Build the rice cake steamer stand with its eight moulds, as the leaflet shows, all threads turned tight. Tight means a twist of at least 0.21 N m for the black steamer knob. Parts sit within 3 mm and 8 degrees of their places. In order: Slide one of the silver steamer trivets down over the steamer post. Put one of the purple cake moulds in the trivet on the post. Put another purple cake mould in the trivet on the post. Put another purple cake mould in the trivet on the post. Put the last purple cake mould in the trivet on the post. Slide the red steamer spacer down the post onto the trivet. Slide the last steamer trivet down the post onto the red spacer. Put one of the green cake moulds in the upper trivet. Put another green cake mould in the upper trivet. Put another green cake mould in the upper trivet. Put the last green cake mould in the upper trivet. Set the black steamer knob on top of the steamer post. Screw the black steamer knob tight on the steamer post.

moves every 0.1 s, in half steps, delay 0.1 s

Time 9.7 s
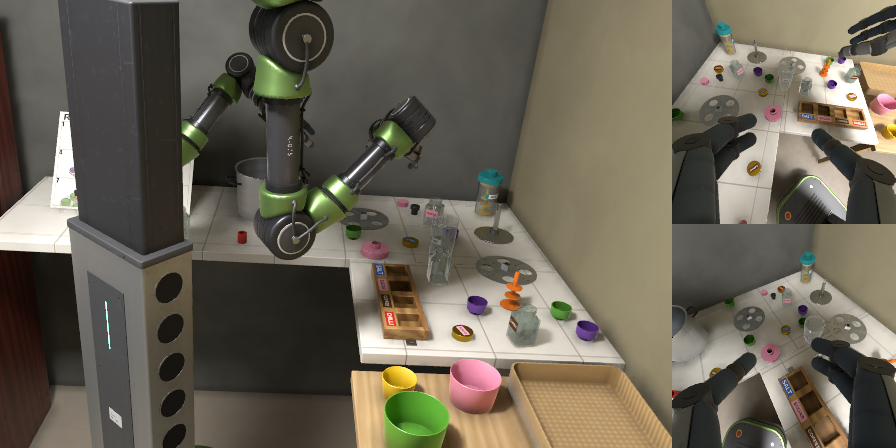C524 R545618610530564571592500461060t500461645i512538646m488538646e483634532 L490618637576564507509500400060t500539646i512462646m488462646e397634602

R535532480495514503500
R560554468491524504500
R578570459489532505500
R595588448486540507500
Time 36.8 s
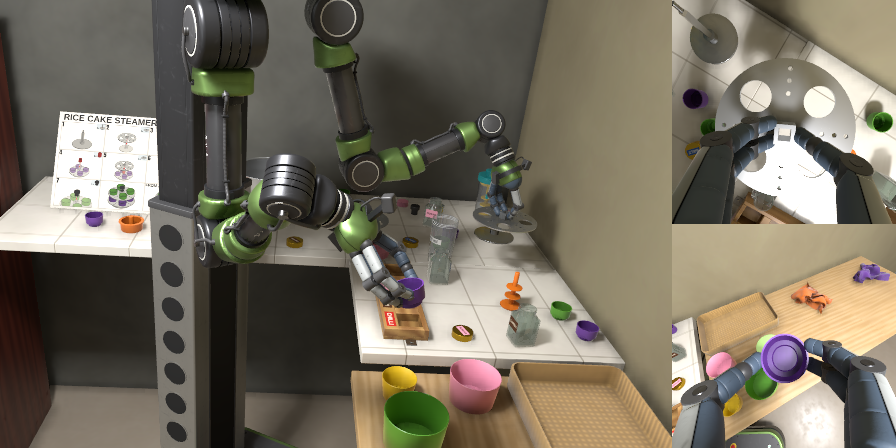C524 R535618455570565471462500408041t500471645i512529646m488529646e457634516 L626658640518597518558504418017t500518645i512484646m488484646e526630626

L543518671502412500500
L543518673502412500500
L543518671504414497500
L542516665504416497500
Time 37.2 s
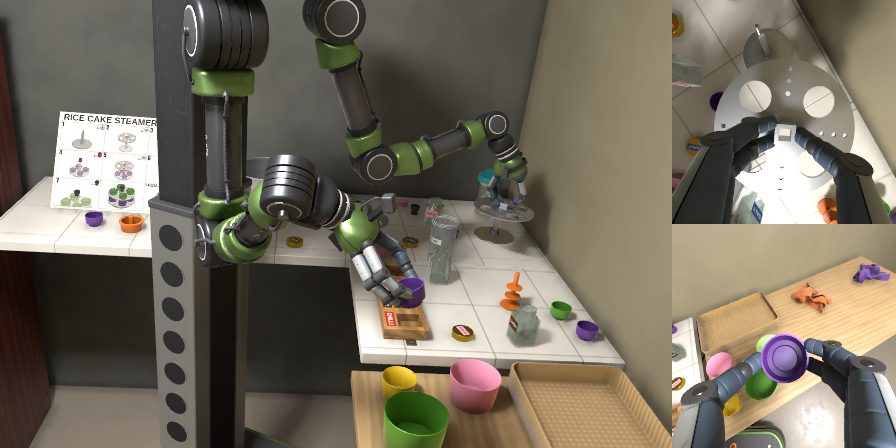C524 R535618455570565471462500408041t500471645i512529646m488529646e457634516 L633661667508597524589505454017t500518645i512484646m488485646e534626632

L538516656504420497500
L534512640502430500500
L528512619502440500500
L521516585502456500500
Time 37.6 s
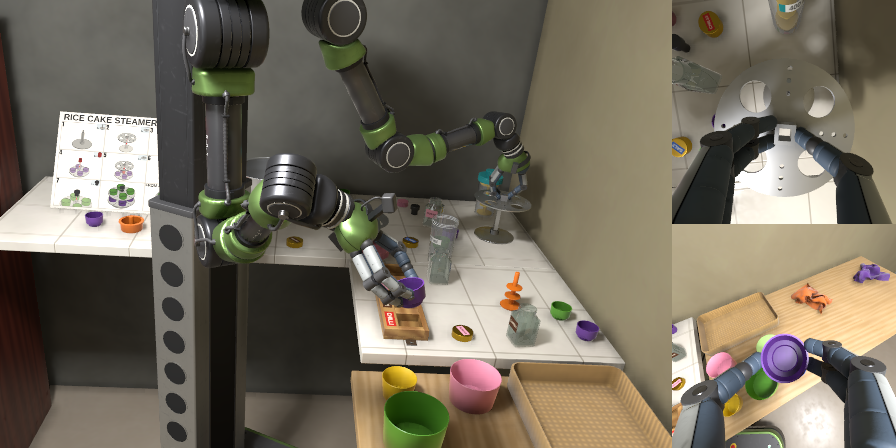C524 R535618455570565471462500408041t500471645i512529646m488529646e457634516 L639664690497597526600505493017t500518645i512484646m488485646e545620641

L513524554502470500500
L506520527
hold
hold
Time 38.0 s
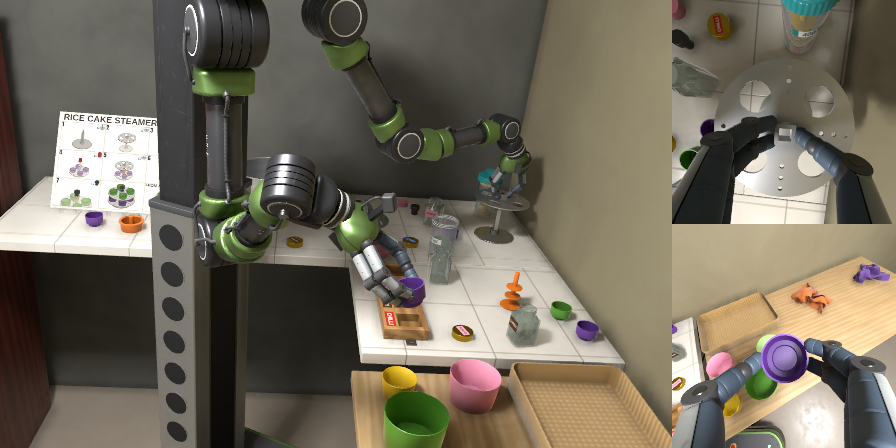C524 R535618455570565471462500408041t500471645i512529646m488529646e457634516 L641668697494596526600505506017t500518645i512484646m488485646e549616644

L498496498502500498500
L498496498
hold
hold
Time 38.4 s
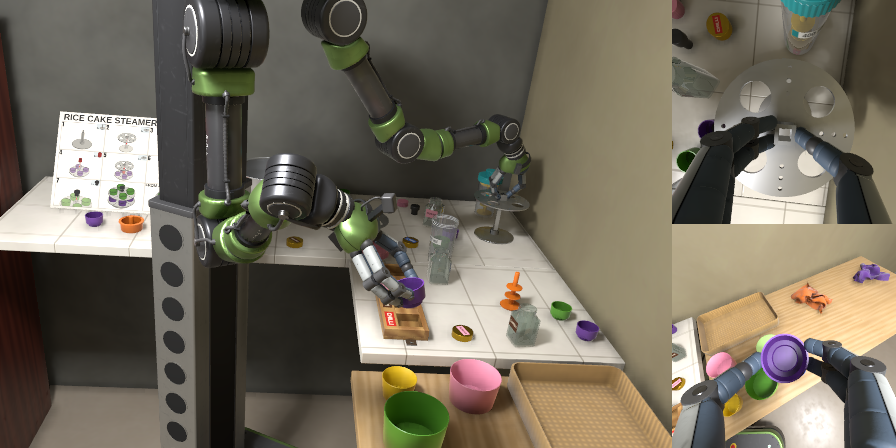C524 R535618455570565471462500408041t500471645i512529646m488529646e457634516 L641668698494596526600504506017t500518645i512484646m488485646e549616644

hold
hold
L497494496
hold
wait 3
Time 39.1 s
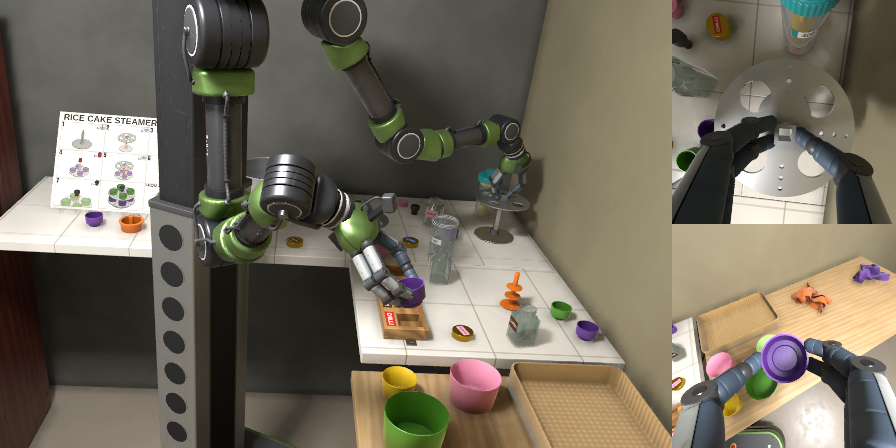C524 R535618455570565471462500408041t500471645i512529646m488529646e457634516 L641668697494596526600504506017t500518645i512484646m488485646e549617643

L496500499
L494506499500498498500
L492510500
L492512502499498496500
L494512501
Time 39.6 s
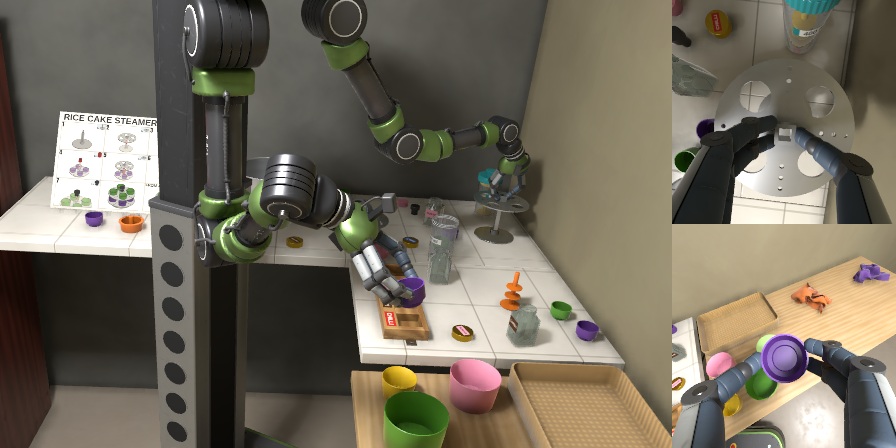C524 R535618455570565471462500408041t500471645i512529646m488529646e457634516 L640669697495596526600503507017t500518645i512484646m488485646e548617643

L494512501
L496512499
L496512499
L498512498
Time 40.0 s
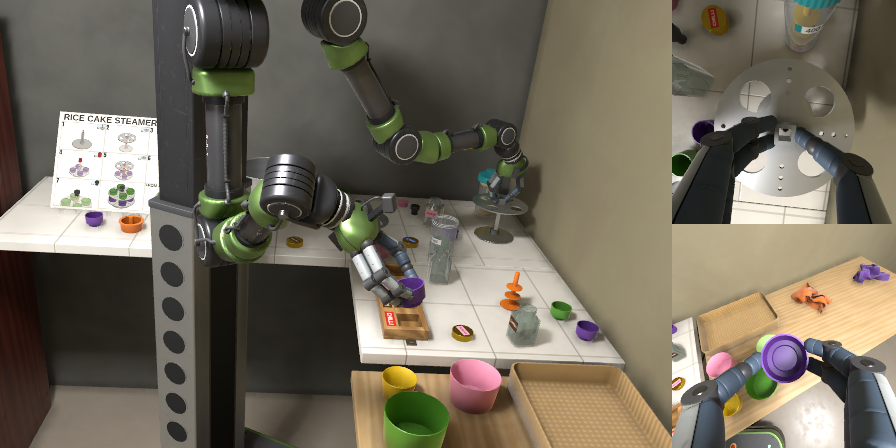C524 R535618455570565471462500408041t500471645i512529646m488529646e457634516 L640672698496597526600503507017t500518645i512484646m488485646e547617643

L498512498
L498512498
L498512498
L498512498
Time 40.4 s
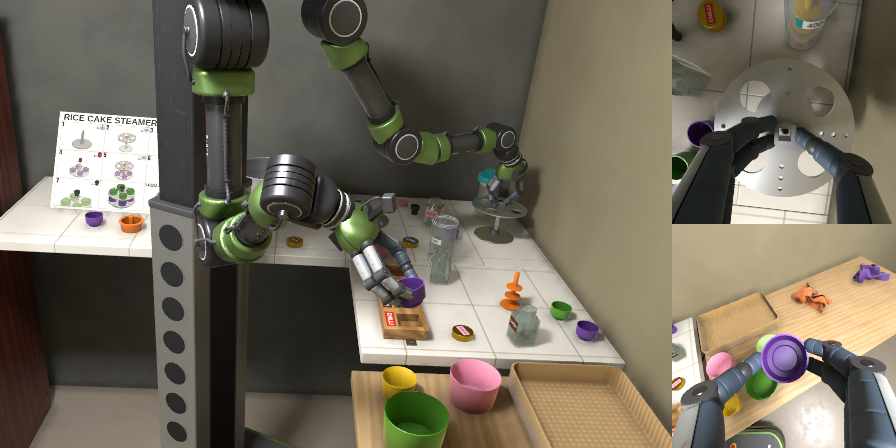C524 R535618455570565471462500408041t500471645i512529646m488529646e457634516 L640675698496597526600503507017t500518645i512484646m488485646e547617643

L498512498
L498512498
L496512499
hold
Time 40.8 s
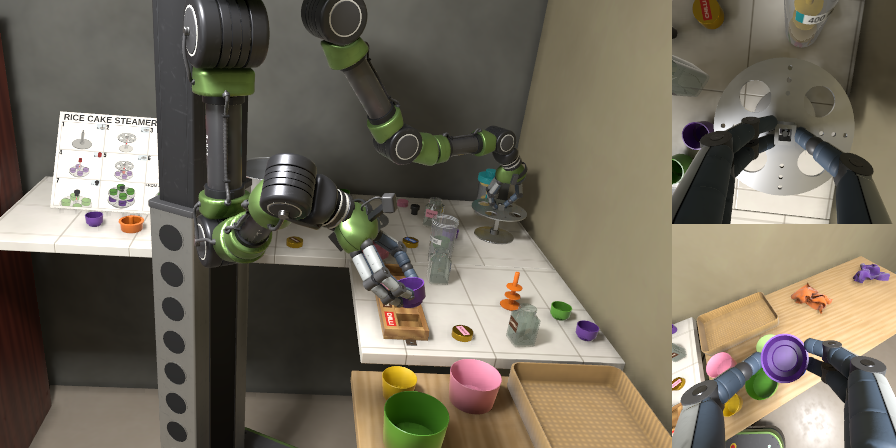C524 R535618455570565471462500408041t500471645i512529646m488529646e457634516 L640677698496596526600503507017t500518645i512484646m488485646e548617643

hold
hold
hold
L498518498
L498538498500502498500
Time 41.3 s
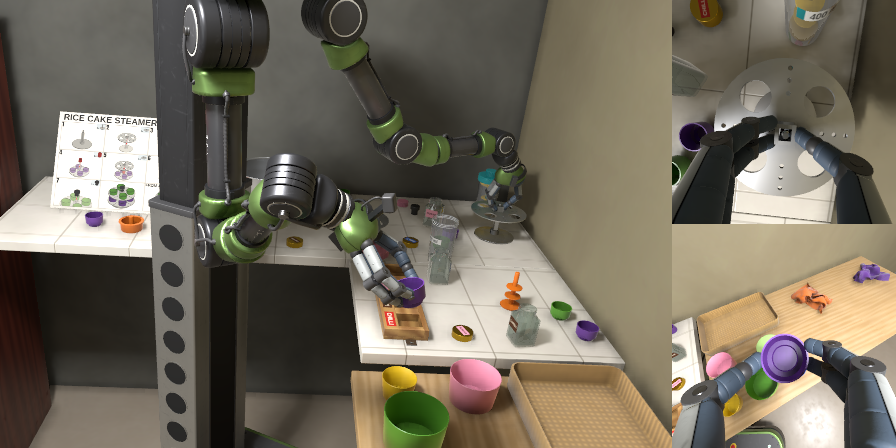C524 R535618455570565471462500408041t500471645i512529646m488529646e457634516 L640678698496597526600502507017t500518645i512485646m488485646e548617643

L498558498500504498500
L498564498500506498500
Rt500508499i500490498 L498556498500512498500
L498542498500518498500
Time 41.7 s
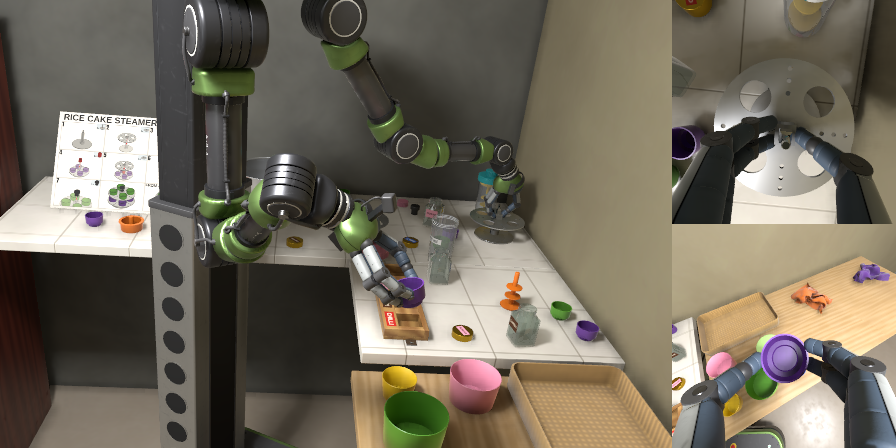C524 R535618455570565471462500408041t500471645i512529646m488529646e457634516 L640687698497597526600502505017t500518645i512484646m488485646e548616644

L496526499500520498500
L496516499500518500500
L496510499500516500500
L498506498500512500500
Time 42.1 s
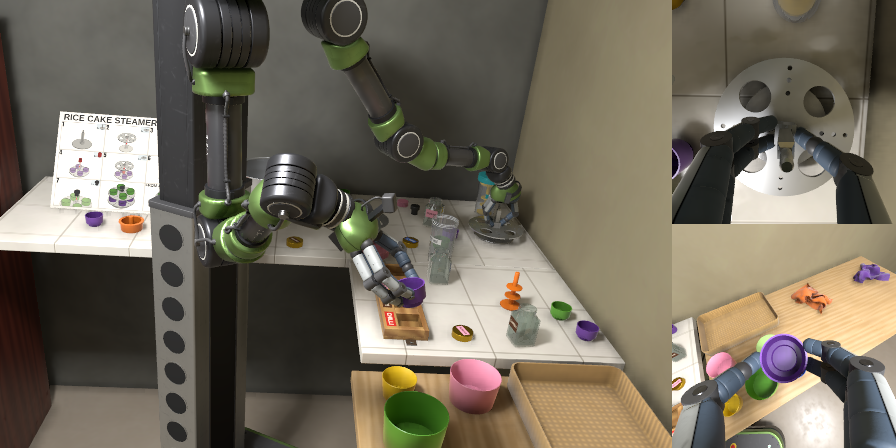C524 R535618455570565471462500408041t500470645i512528646m488528646e457634516 L640692698500597526600502495017t500518645i512484646m488485646e548616645

Rt500510498i500492498
L498500498
L498498498500502500500
hold
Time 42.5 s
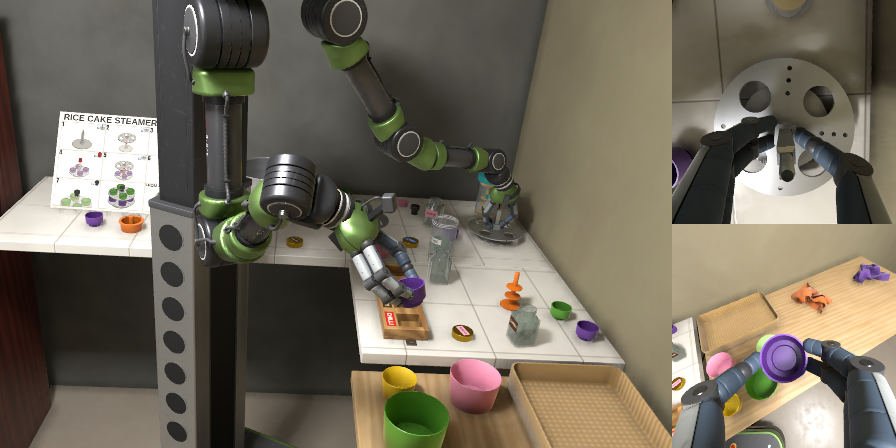C524 R535618455570565471462500408041t500470645i512528646m488528646e457634516 L640693698501597526600502491017t500518645i512484646m488485646e548616645

hold
hold
L498496498
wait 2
L498496498500492498500
L498496498500484500500
L498496498500478500500
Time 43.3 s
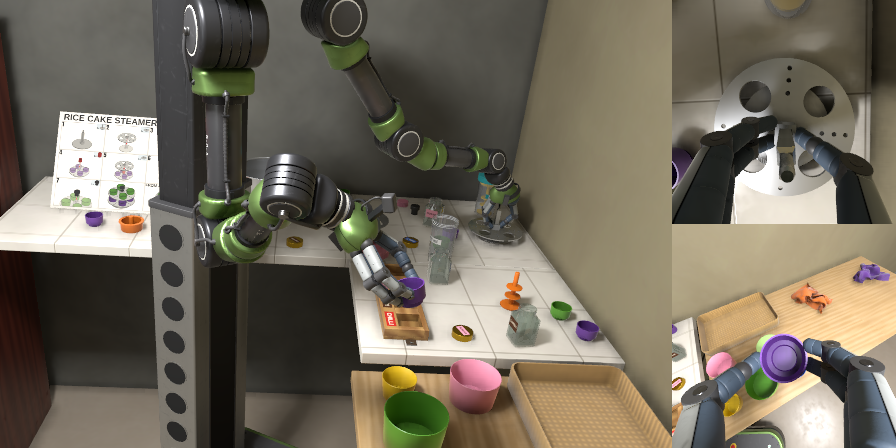C524 R535618455570565471462500408041t500470645i512528646m488528646e457634516 L640693698501597525600501492017t500518645i512484646m488485646e549616645

L500496498500480500500
L500496500500486500500
hold
hold
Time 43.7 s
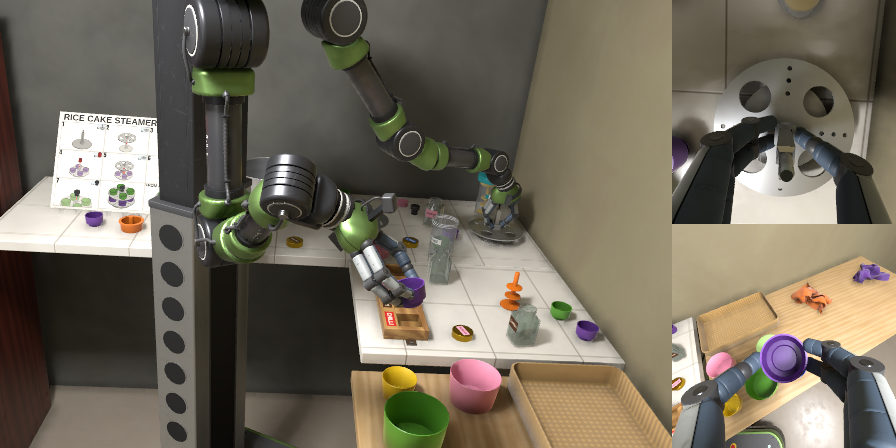C524 R535618455570565471462500408041t500470645i512528646m488528646e457634516 L640693698498597525600502502017t500518645i512484646m488485646e550615645

L498496498
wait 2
L496498499t500494498i500506498m500506498
Lt500501500i500501500m500501500
Lt500501500i500498500m500498500
